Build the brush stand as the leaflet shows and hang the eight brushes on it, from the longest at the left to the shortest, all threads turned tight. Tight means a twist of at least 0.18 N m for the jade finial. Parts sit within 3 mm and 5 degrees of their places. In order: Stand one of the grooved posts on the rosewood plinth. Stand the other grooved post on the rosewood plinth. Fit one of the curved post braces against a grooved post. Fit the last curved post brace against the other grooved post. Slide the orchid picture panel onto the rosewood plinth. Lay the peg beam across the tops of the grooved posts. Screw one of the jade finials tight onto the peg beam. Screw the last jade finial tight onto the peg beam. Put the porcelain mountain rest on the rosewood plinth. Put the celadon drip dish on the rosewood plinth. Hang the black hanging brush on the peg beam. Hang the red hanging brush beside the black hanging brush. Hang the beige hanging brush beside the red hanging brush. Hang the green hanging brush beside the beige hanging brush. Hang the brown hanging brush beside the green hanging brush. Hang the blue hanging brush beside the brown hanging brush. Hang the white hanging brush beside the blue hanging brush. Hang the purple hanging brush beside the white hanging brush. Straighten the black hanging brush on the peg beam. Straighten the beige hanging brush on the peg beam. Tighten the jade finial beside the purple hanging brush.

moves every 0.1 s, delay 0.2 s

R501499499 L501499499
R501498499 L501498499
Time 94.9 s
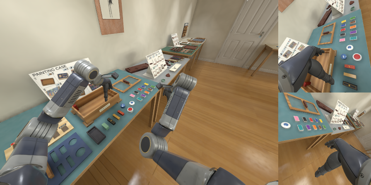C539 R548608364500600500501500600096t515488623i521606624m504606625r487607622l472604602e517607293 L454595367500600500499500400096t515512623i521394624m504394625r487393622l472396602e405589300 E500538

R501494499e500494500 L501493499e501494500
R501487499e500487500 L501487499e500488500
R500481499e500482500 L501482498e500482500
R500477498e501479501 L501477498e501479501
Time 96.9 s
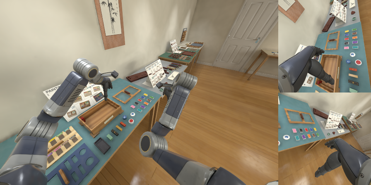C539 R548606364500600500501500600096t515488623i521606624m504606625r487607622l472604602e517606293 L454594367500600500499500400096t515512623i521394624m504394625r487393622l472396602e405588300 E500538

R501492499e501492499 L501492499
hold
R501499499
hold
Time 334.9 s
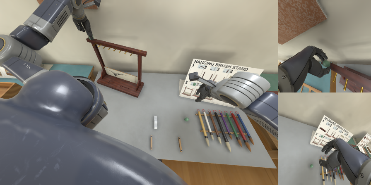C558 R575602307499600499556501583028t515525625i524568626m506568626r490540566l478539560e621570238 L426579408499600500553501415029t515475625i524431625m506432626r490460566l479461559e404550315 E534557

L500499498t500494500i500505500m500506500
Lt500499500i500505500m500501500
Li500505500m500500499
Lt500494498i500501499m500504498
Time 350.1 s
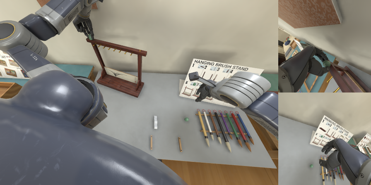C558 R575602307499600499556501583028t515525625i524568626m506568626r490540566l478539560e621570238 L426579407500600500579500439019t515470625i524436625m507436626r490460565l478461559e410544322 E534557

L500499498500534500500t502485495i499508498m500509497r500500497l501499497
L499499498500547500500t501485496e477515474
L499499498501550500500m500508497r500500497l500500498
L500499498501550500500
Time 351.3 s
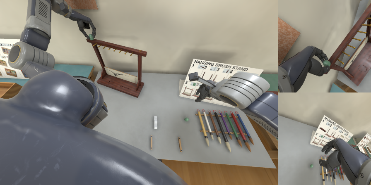C558 R575603307499600499556501583028t515525625i524568626m506568626r490540566l478539560e621570238 L426580407500600500424500435017t516469624i524437625m506437625r490458557l478459551e407558321 E534557

Lt500502500i500497500m500497500
L500500497500495501500t500503500i500496500m500496500
L500500498500479501500t500503500i500496500m500496500e484506484
L500499499500464500500t500503500i500498500
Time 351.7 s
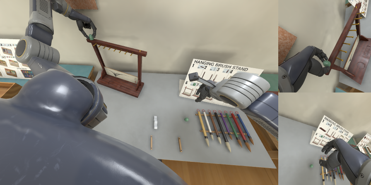C558 R575603307499600500556501583028t515525625i524568626m506568626r490540566l478539560e621570238 L426580407500600501417500444024t516472625i524433625m506434626r490459558l478460552e411557325 E534557

L500498498500455499500r500500502l501500502
L501498498500452499500t499501500r500501506l500499504e484495477
L501499498501451500500l500500504
L501499498501451500500r500500504
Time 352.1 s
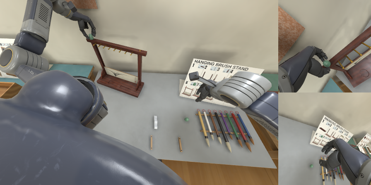C558 R575602307499600499556501583028t515525625i524568626m506568626r490540566l478539560e621570238 L426579407500600500458500409028t516475625i524431625m506431626r490459559l479460553e403559316 E534557

L501499499500451499500r500500502l500500502e505477503
L501499499500450499500r500500502
L501498499501450500500l501500502
L501498499501450500500t500497500i500501500m500502500l501501502
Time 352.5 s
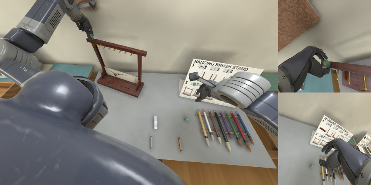C558 R575602307499600499556501583028t515525625i524568626m506568626r490540566l478539560e621570239 L426580407500600500539500408029t515475625i524431625m506431626r490460565l478460558e403548314 E534557

L500498499500464500500t500494500i500505500m500506500
L500498499500485500500
L500499498t500495500i500505500m500506500
Lt500500499i500505500m500500499
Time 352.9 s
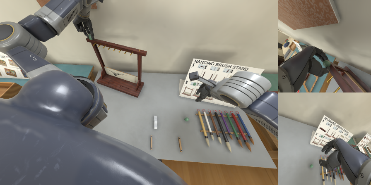C558 R575602307499600499556501583028t515525625i524568626m506568626r490540566l478539560e621570238 L426579407500600501579501438021t515472625i524435625m506435626r490460566l479461559e410544322 E534557

Lt500493498i500502499m500503498
Lt501487496i499503498m500505497r500499498l500500498
Lt501484496i499504498m500506498r500500497l501500497
Lt501488497r500500497
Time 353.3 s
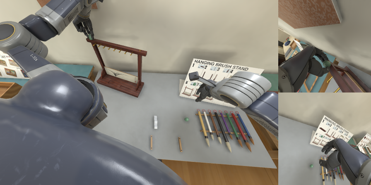C558 R575602307499600499556501583028t515525625i524568626m506568626r490540566l478539560e621570239 L426579407500600501579501438019t515471624i524436625m506436625r490460565l479461559e410545322 E534557

L500499498500515500500i499506499r500500497l501499497
L500500498500535500500r500500497
L499500498500547500500t500487496i499507498m500506498r500500497l500500498e478516476
L499500498500550500500t500485496m500507498r500500497l500500498
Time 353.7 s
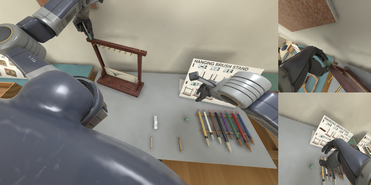C558 R575602307499600499556501583028t515525625i524568626m506568626r490540566l478539560e621570238 L426579407500600500561500421019t516470624i524436625m506437625r490460561l479460555e406547318 E534557

L500500498500550500500t500484495i499508497l500500498
L501500499500549500500m500507497r500499498l500499498e496521497
L501499499500549500500
L500499499500550500500i498507498r499499499l500499499
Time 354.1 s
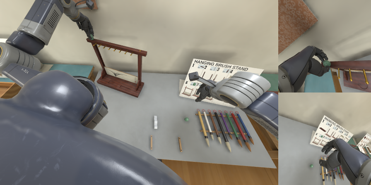C558 R575602307499600500556501583028t515525625i524568626m506568626r490540566l478539560e621570239 L426580407500600500500500400018t516470624i524436625m506437625r491460558l479460553e401554312 E534557

L500500499501549500500
L501500498501546500500r500499499l500499499e522493530
L501499498500538500500t500491498i500505499m500504499
L501499498500521500500t500498500i500501500m500501500r500500501l500501500
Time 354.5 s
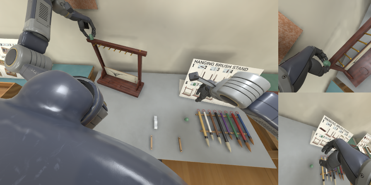C558 R575602307499600499556501583028t515525625i524568626m506568626r490540566l478539560e621570238 L426580408500600500433500426018t516470624i523436625m506437625r490459557l478459552e405559318 E534557

L500499498t500501500i500499500m500499500r500501501l500501501
Lt500502500i500498500m500497500
Lt500503500i500497500m500496500
Li500497500
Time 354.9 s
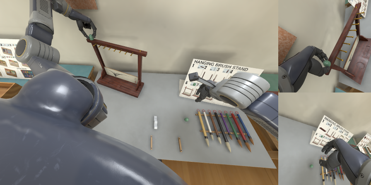C558 R575603307499600499556501583028t515525625i524568626m506568626r490540566l478539560e621570238 L426580407500600500416500446022t516472625i524434625m506435625r490459558l478459552e411556326 E534557

Lt500502500i500499500m500498500r500500501l501500501
Lr500500503l501501504
Lt499501500i500499500m500499500l500501503
Li500499500r500500502
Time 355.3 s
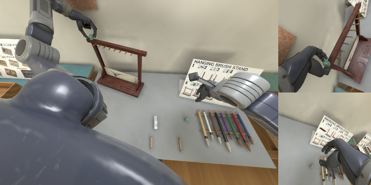C558 R575603307499600499556501583028t515525625i524568626m506568626r490540566l478539560e621570238 L426580407500600500416500446027t516474625i524432625m506432625r490459559l479460554e412556326 E534557

L501499499r500500502l500500502
L501499499500493500500
L501499499500477501500r500500502
L499499498500463501500r500500502l500500502e477509473
L499499497501456500500r500500502
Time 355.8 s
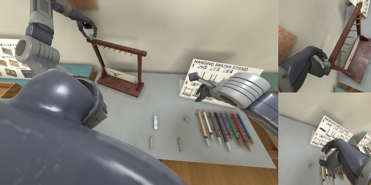C558 R575603307499600499556501583028t515525625i524568626m506568626r490540566l478539560e621570238 L426580408500600500418500443028t515475625i524431625m506431625r490460562l478460557e411556325 E534557

L501499497501452499500r500500502e483496475
L502498498501451499500r500500502l501500501
L502499499501451500500
L501499500500451500500e506477505
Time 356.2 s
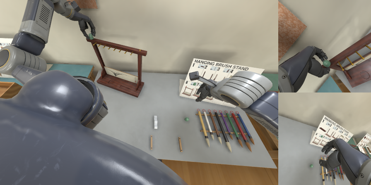C558 R575602307499600500556501583028t515525625i524568626m506568626r490540566l478539560e622570238 L426580407499600500477500403029t515475625i524431625m506431625r490460565l478460559e401556312 E534557

L501499499500450499500
L501498499501449499500e520477522
L501498499501451500500t500497500i500502500m500503500
L500498498500467500500t500494500i500505500m500505500
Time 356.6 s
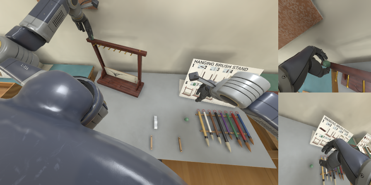C558 R575602307499600499556501583028t515525625i524568626m506568626r490540566l478539560e621570238 L426580408500600500549500413029t515475625i524431625m506431625r490460566l479460559e405546317 E534557

L501499498500486500500m500505500e510501512
Lt500495500i500505500m500505500
Lt500500499i500505500m500500499
Lt500496499i500501500m500502499
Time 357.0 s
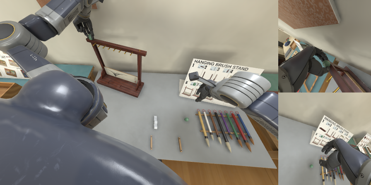C558 R575602307499600499556501583028t515525625i524568626m506568626r490540566l478539560e621570238 L426579408500600501579501439021t515471625i524435625m506435626r490460566l479460559e410544322 E534557

Lt501489497i499502499m500504498r500500499l500500499
Lt501486496i499504498m500506498r500500497l500500497
L500499499500502500500
L500499498500517500500t501489497r500500497l501500497
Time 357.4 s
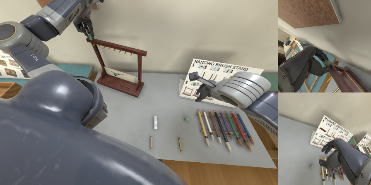C558 R575602307499600499556501583028t515525625i524568626m506568626r490540566l478539560e621570238 L426579408500600501579501439019t515470624i524436625m506436625r490460565l479460559e410545322 E534557

L500499498499537500500r500500497
L499499497500548500500t500488497i499506498m500506498l500499498e477517474
L499499498500550499500t500487496i499507498m500507498r500500497l500500498
L500499499500550500500t500485496l500500498
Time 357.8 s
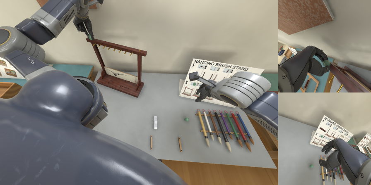C558 R575602307499600499556501583028t515525625i524568626m506568626r490540566l478539560e621570238 L426580408499600499559500420018t516469624i524436625m506436625r491460562l479460555e406548318 E534557

L501499499501551500500t500484495i498508498m500508497r499499497l500499498e497522499
L500499499500551500500l500499498
Re499500501 L500499499500550500500e511509518
L501500499501548500500r500499499l500499499
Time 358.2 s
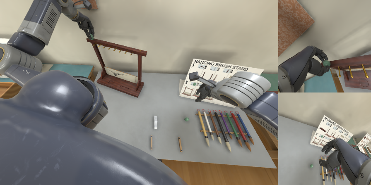C558 R575602307499600499556501583028t515525625i524568626m506568626r490540566l478539560e621570239 L426579408499600500478499402018t516469624i524437625m506437625r490459558l479459552e402558314 E534557

L500500498501546500500
L501499498500535500500t500492498i500504499m500504499
L501499498500517500500t500499500i500501500m500500501r500501500l500501500
Lt500501500i500498500m500498500
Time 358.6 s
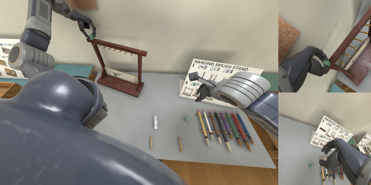C558 R575602307499600499556501583028t515525625i524568626m506568626r490540566l478539560e621571238 L426580408500600500421500439018t516469624i523437625m506437625r490458557l478458551e411557325 E534557

Lt500502500i500497500m500497500
L499500498500491501500t500503500i500496500m500496500
L500500499500474501500t500503500m500497500e481508479
L500499498500461500500t500503500r500500501l501500501
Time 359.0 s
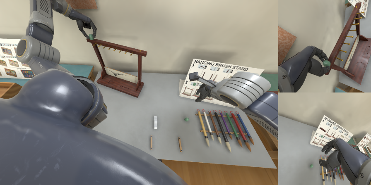C558 R575602307499600499556501583028t515525625i524568626m506568626r490540566l478539560e621571238 L426580408500600500417500445023t516472625i524434625m506434626r490459557l478459551e410557325 E534557

L500498497501454500500r500500502e479503473
L501498498501451500500t499501500l501501503
L502498499501451499500r500500504l500501503e492485486
L502499499501452499500
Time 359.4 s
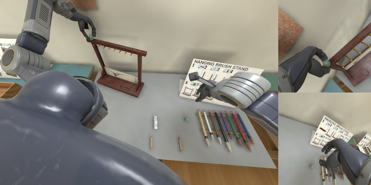C558 R575602307499600499556501583028t515525625i524568626m506568626r490540566l478539560e621571238 L426580407499600500463499407028t516475625i524432626m506431626r490459558l479459552e402558313 E534557

L501499499500451500500l500501505
L501499499500450500500r500500502e515476517
L501499499501449500500r500500502
L500498499501452500500t500495500i500505500m500505500r500500504
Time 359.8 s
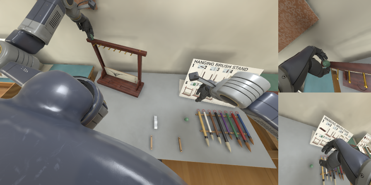C558 R575602307499600499556501583028t515525625i524568626m506568626r490540566l478539560e621571239 L426580408499600499535500406029t515475625i524432626m506431626r490459562l478461557e404549315 E534557

L500498499500470500500t500494500i500506500m500506500
Lt500494500i500506500m500506500
Lt500500499i500506500m500501500
L500499497500500499500t500495498i500502499m500503498
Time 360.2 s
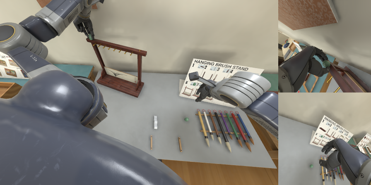C558 R575602307499600499556501583028t515525625i524568626m506568626r490540566l478539560e621570238 L426580408499600501578501437022t515472625i524435626m506435626r490460566l478461559e410545322 E534557

Lt501488497i499504498m500505497r500500498l501499499
Lt501483496i499505498m500507497r500500497l501499497
Lt501487497i499505498m500505498r500500497
L501499499500503500500t501489497m499506498r500500497l500500498
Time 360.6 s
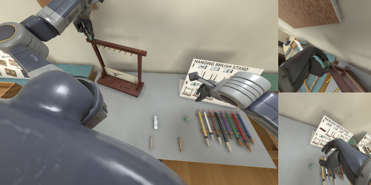C558 R575602307499600500556501583028t515525625i524568626m506568626r490540566l478539560e621570239 L426580407500600500579500439020t515472624i524438625m506436625r490460566l479461559e410545322 E534557

L500499498500521500500t501489497r500500497l500500498
L500499498500540500500r500500497l500500498
L499499497500549500500t500488497r500500497l501499498
L499499498500551500500t500486496i499506498m500507497r500500497l500499498e484520481
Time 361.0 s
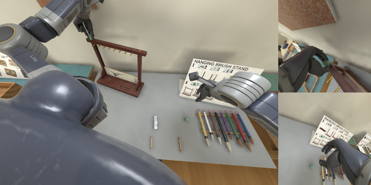C558 R575602307499600499556501583028t515525625i524568626m506568626r490540566l478539560e621570238 L426580408500600500570500428018t516470624i524438625m506436625r490460562l479460556e408546320 E534557

L500499499501551500500t500485495i499507498m500508497l500499498
L501499499501551500500r500499498l500499498
L500499499500551500500
Re500501500 L500499499500550500500e513505519
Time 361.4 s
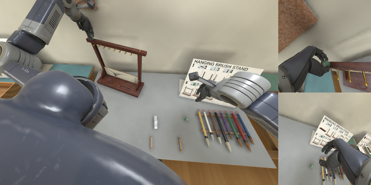C558 R575602307499600500556501583028t515525625i524568626m506568626r490540566l478539560e621571239 L426580408499600499503499400018t516470624i524438625m506436625r490460558l479459553e401555313 E534557

L500499498501548500500t499485496r499499499
L500499498501545500500t499486496m500507497
L501499498500531500500t500494498i499503499m500503499
L501499499500513500500t500501500i500499500m500499500r501501501
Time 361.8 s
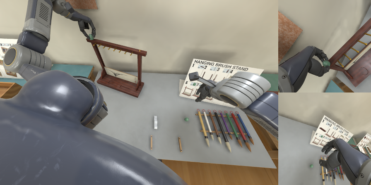C558 R575602307499600499556501583028t515525625i524568626m506568626r490540566l478539560e621571238 L426580408499600500434499425018t516470624i524438625m506436625r490459557l479458551e406559320 E534557

Lt500502500i500498500m500498500
Lt500502500i500497500m500497500
Lt500503500i500497500m500497500
hold
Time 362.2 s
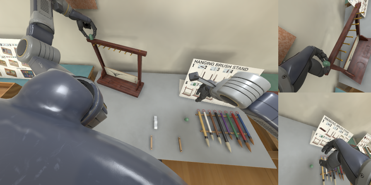C558 R575602307499600499556501583028t515525625i524568626m506568626r490540566l478539560e621571238 L426580408500600500416500446022t516472624i524436625m505434625r491459557l479458551e412556326 E534557

Li500498500r500501502l500501502
Lt499501500i500498500r499501504l500501503
Lm501499500r499501504
Lr499499505l501503503
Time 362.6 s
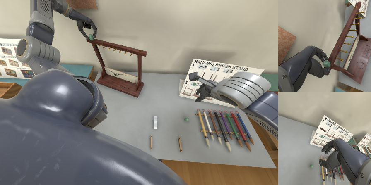C558 R575602307499600499556501583028t515525625i524568626m506568626r490540566l478539560e621571238 L426580408500600500416500446027t516475624i524433625m506432625r491460559l478459553e412556326 E534557

L500499498500487500500l501502503
L500499498500470500500i499499500r500499503l500501503e478508477
L500498497501459500500r500500502l500500502
L501498497501454500500l500500502
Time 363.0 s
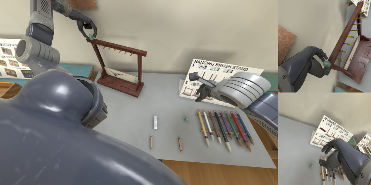C558 R575602307499600499556501583028t515525625i524568626m506568626r490540566l478539560e621571238 L426580408500600500424499435028t515475624i524432625m506431625r490459564l479462557e407558321 E534557

L501499498501451500500
L502499499500451499500e494484489
L502499499500451499500
L501499499500451500500
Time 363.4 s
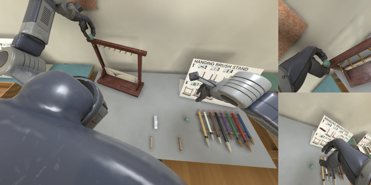C558 R575602307499600500556501583028t515525625i524568626m506568626r490540566l478539560e621571239 L426580407499600500484500401029t515475624i523431625m507431625r490460566l479461559e401556312 E534557

L501499499501450500500e516476518
L500498499501449500500
L500498499501455500500t500496500i500504500m500505500
L501498498500475500500
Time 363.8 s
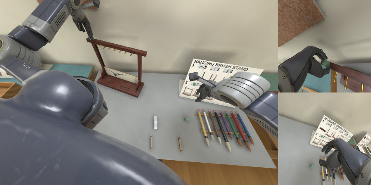C558 R575602307499600499556501583028t515525625i524568626m506568626r490540566l478539560e621571239 L426580408499600500556500417029t515475624i523431625m507431625r490460566l479461559e407546318 E534557

L500499498499492500500t500496500i500504500m500505500
Lt499499500i500504500m499500500
Lt499501500i500504500m500499500
Li500504500
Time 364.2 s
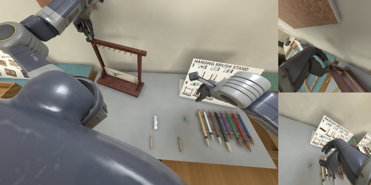C558 R575602307499600499556501583028t515525625i524568626m506568626r490540566l478539560e621571238 L426580407499600500579501439022t516472624i523435625m506435626r490460566l479461559e410545322 E534557

Lt500495499i500501500m500503499
Lt501489498i500501499m500506498r500500497l500499498
L501499498500506500500t501491498m500504499l501499497
L500499498500525500500i499503499m500504499r500500497e485505484
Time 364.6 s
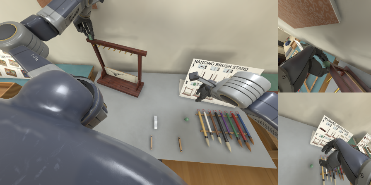C558 R575602307499600499556501583028t515525625i524568626m506568626r490540566l478539560e621571238 L426580408499600500579500439020t515472624i524437626m506436625r490460566l479461559e411545322 E534557

L500499498500543500500t500492498i499504499m500505498r500500497l501499498
L499499497500550499500t500490498i499505499m500506498l500500498e478517474
L500499498500550499500t500489497i499506498m500507498r500500497l500500498
L500499499501549500500t500487496i499507498m499507497l500500498
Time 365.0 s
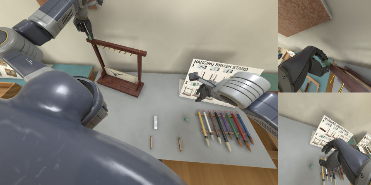C558 R575602307499600499556501583028t515525625i524568626m506568626r490540566l478539560e621571238 L426580407499600499554500416019t516470624i523437625m506436625r490460562l479460556e405548317 E534557

L501499499501549500500t500486496r500499497l500499498
L500499499500550500500l500499498
Re500501500 L500499499500550500500r500499498e513506520
L500499498501547500500t499486496r500499498l500499499
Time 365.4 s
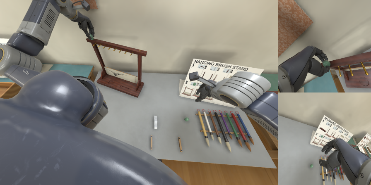C558 R575602307499600499556501583028t515525625i524568626m506568626r490540566l478539560e621571239 L426580407499600499482499402018t516470624i523437625m506437625r490459559l479460553e401557313 E534557

L500499498501544500500t499488496i499506498m500506498r500499499
L501499498501530500500t500495499i500502499m500502499
L501499499500512500500t500501500i500499500m500499500r500501501l500501501
Lt500502500i500498500m500498500
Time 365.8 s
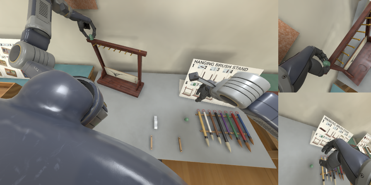C558 R575602307499600500556501583028t515525625i524568626m506568626r490540566l478539560e621571238 L426580407500600500422500437018t516470624i523437625m506437625r490458557l478458551e409557323 E534557

L500499498500499501500t500503500i500497500m500497500
L500499498501486501500t500503500i500497500m500497500
L500499498500469500500e478509476
L499499498500459499500r500500502l501500501
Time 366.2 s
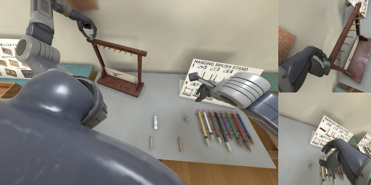C558 R575602307499600499556501583028t515525625i524568626m506568626r490540566l478539560e621571238 L426580408500600500416500446023t516473624i523435625m506434625r490459558l478459552e412556326 E534557

L500499498501454500500t499501500i500499500r500500503l501501504
L501498498501452500500m501499500e487491480
L502498498501452500500r500500502l500500503
L501499499500452499500i500499500r500500502l500500503e501478498
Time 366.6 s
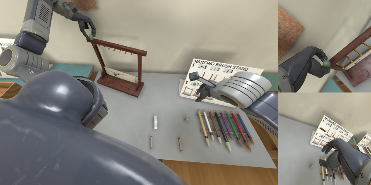C558 R575602307499600499556501583028t515525625i524568626m506568626r490540566l478539560e621571239 L426580408499600500458499409027t516475624i523432625m506432625r490459559l479460554e402558315 E534557

L501499499500451499500r500500502l500500502
L501499499500450500500r500500502l500500502
L501499499501449500500r500500502
L500498499501455500500t499495500i500504500m500505500r500501503l501501501
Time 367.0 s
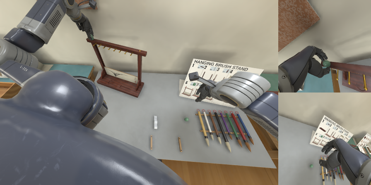C558 R575602307499600499556501583028t515525625i524568626m506568626r490540566l478539560e621571239 L426580408500600499530500404029t516475624i523431625m506431625r490459562l478460558e402550313 E534557

L500498498500475500500
L500499498i500504500m500505500
L500499497500499500500t500501500i500504500m500501500
Li500504500
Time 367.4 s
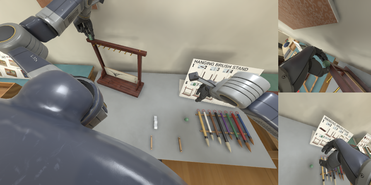C558 R575603307499600499556501583028t515525625i524568626m506568626r490540566l478539560e621571238 L426580408500600501578501438023t515472624i523434625m507435625r490460566l479461559e410545322 E534557

Li500502500
Lt501493499m500503499
Lt501488497i500502499m500505498r500500497l500500498
L500499499500506500500t501491498m500504499
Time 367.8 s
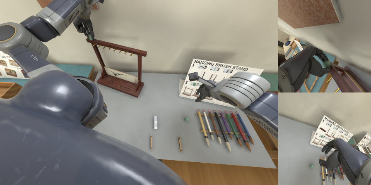C558 R575602307499600500556501583028t515525625i524568626m506568626r490540566l478539560e621571239 L426580407500600501579501438022t515474625i524437625m507436625r490460566l479461559e410545322 E534557

L500499499499525500500t501491498i499504499m499505498r500500497l501500497
L500500498499543500500t500490498i499505499m499506498r500500497e479513477
L499499497500549500500t499489497i499506498r500500497l501499497
L500499498501550499500t499487497m500506498r500500497
